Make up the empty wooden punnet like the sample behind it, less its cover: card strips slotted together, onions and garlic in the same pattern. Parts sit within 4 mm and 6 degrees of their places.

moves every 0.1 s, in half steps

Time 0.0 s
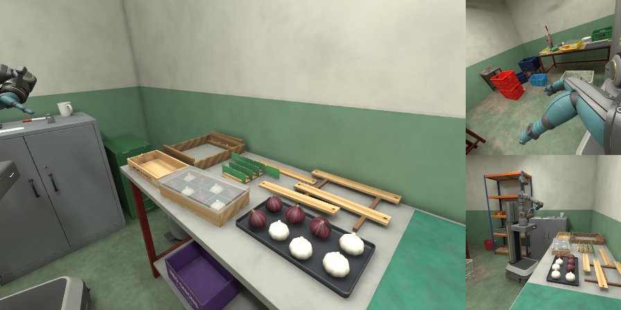C523 R340529405574547452443508418081t513490603i518589604m503590605e271475397

R502500500
B501498501
B505494502
B510488504
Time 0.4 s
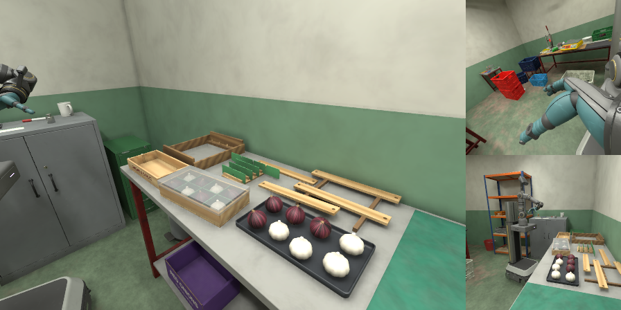C523 R341529405575547453443508418081t513490603i518589604m503590605e272475397

B515481507
B520475509
B525469511
B529464513
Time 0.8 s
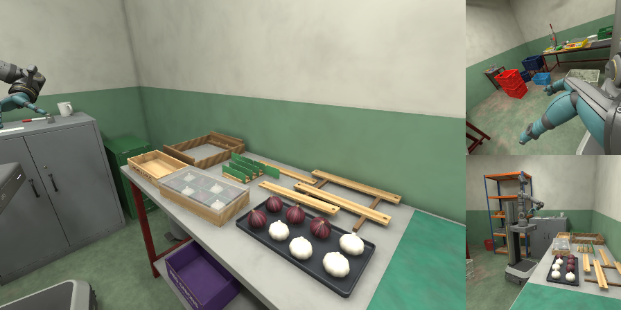C523 R354529401576547455445508417081t513490603i518589604m503590605e284475392

B532460515
B536456516
R502500498 B539452517
B542449519
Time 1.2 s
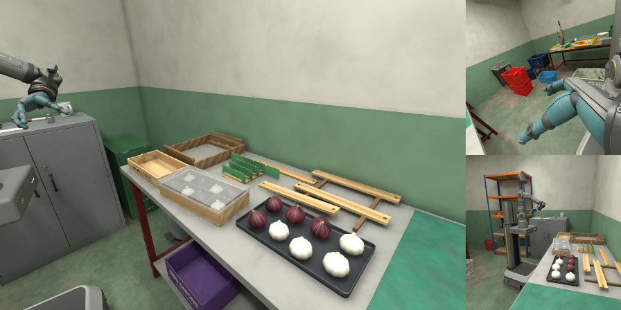C523 R373529396578547458449508414081t513490603i518589604m503590605e305475384

B544446520
B545444520
B546443521
B546444521
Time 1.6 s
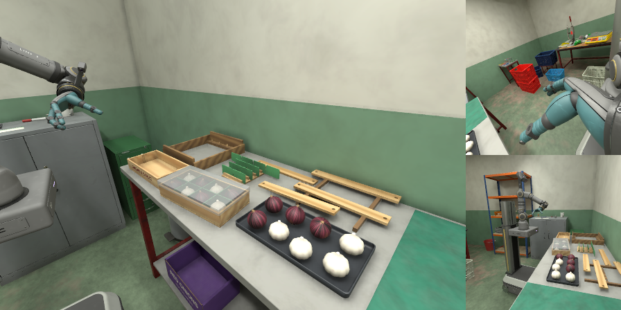C523 R400529391580547463454508412081t513490603i518589604m503590605e333475374

B546444521
B545445520
B544446520
B542449519
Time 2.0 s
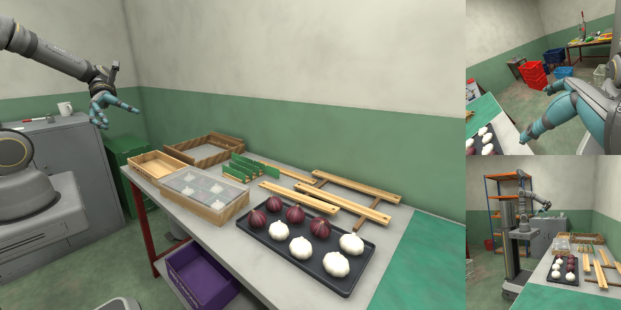C523 R432529387582547468460508409081t513490603i518589604m503590605e362475367

B539452517
B536456516
B532460515
B528465513
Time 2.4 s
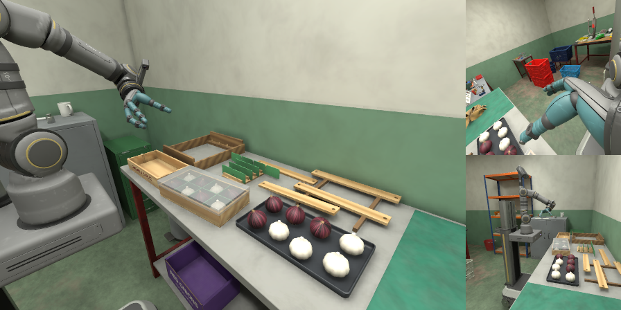C523 R453530386584547472464508407081t513490603i518589604m503590605e386475362

B524470511
B520475509
B515481507
B510488504
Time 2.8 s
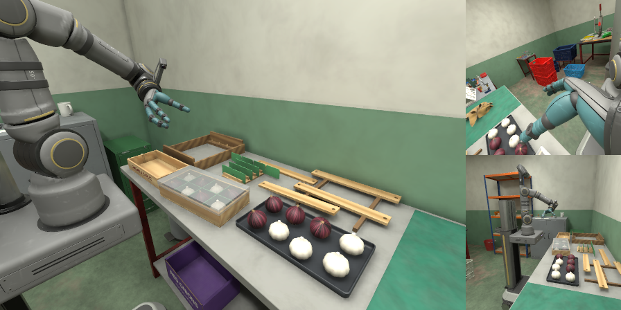C523 R465530385584547474467508406081t513490603i518589604m503590605e400475360

B505494502
hold
hold
hold
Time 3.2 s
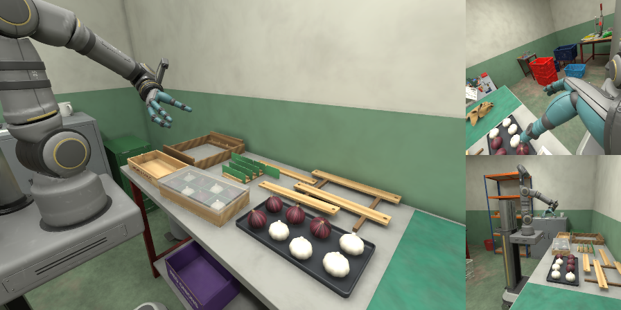C523 R465529386584547474467508406081t513490603i518589604m503590605e401475360

hold
hold
R504500503
R507500507505502495500
R512500516512504488500
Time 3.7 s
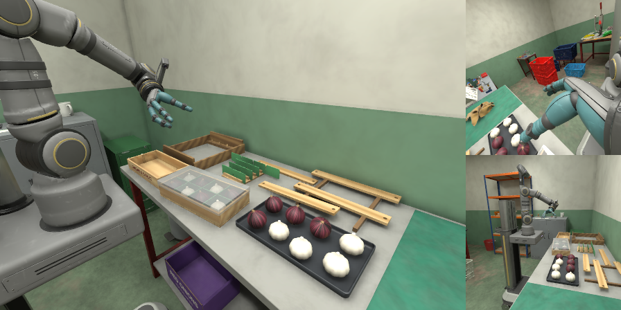C523 R466529386585546475467510406081t513490603i518589604m503590605e402475360

R520500528522508479500
R528500541531512471500
R536504552541518462500
R542506564550522455500
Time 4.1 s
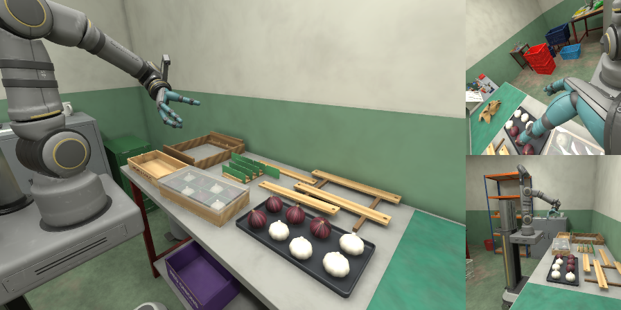C523 R470529392590536475464531412081t513490603i518589604m503590605e404476365

R547510573557526451500
R552514581566530446500
R555522588574536443500
R559528595581540440500
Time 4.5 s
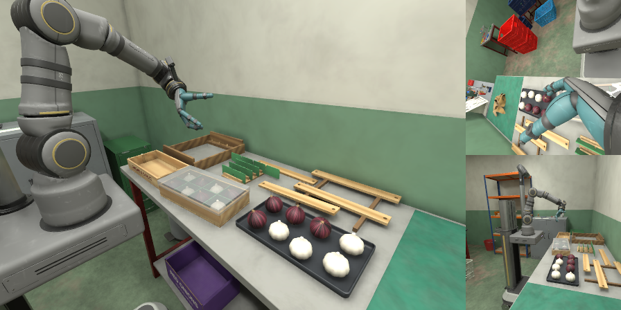C523 R479531406593516468467572439081t513490603i518589604m503590605e409478376

R560538601589544442500
R564546606593550442500
R563554610598554445500e546542568
R563562612601556450500e548548567
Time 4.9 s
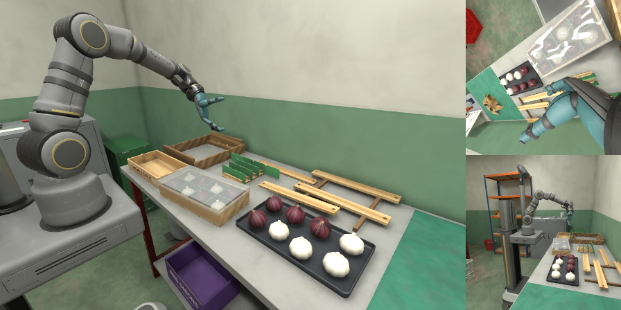C523 R491540427582508443494600505081t513490603i518589604m503590605e417484390

R561570613605556454500e547552560
R559572613606558461500e543556558
R557574613605558466500e542560553
R555572610602556474500e541562549
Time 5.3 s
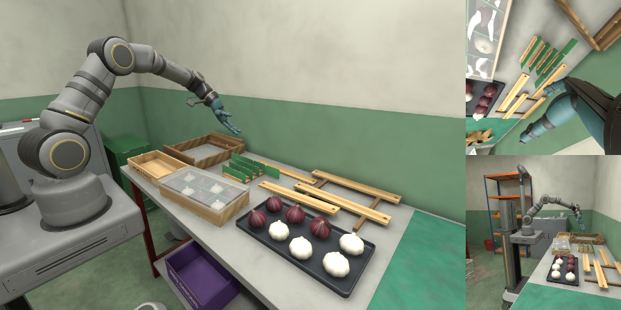C523 R501554447562533428529575559081t513490603i518589604m503590605e425494401

R552570604599554480500e538562543
R547564597594550485500e533560536
R542558588587548488500e530558529
R536550579578542493500e526554525
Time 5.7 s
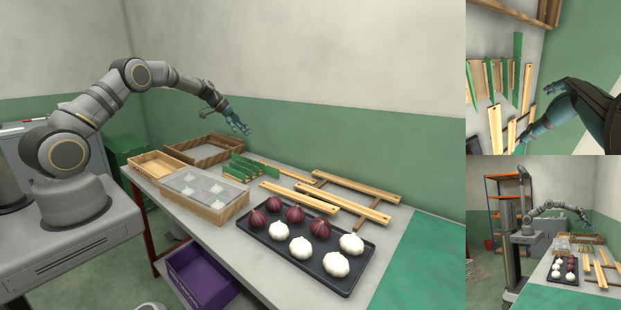C523 R508567464544566439557532576081t513490603i518589604m503590605e431506408

R531542568570536495500e523546518
R525534557559530498500
R521526546547524500500
R515518533536518500500
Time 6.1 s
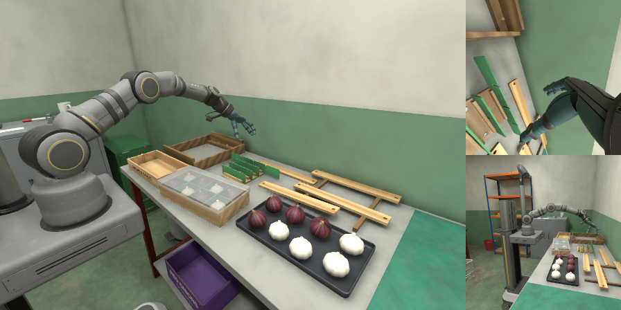C523 R512573474536582456570507571081t513490603i518589604m503590605e435514411

R511510520524510500500
R505504509512506500500
R502502502504502501500
hold
